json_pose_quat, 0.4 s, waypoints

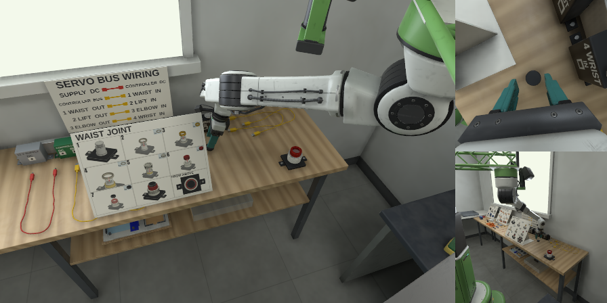R 647 484 59, -10 26 -96, 94 35 -1, 54. Base. Camera -172 212 895, 67 16 -72, 27 -96 4
{"arm": {"position": [0.647, 0.484, 0.059], "rotation": [0.117, -0.564, -0.814, -0.077], "gripper": 0.054}, "base": [0.000, 0.000, 0.000]}

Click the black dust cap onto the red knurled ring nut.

{"arm": {"position": [0.650, 0.486, 0.036]}}
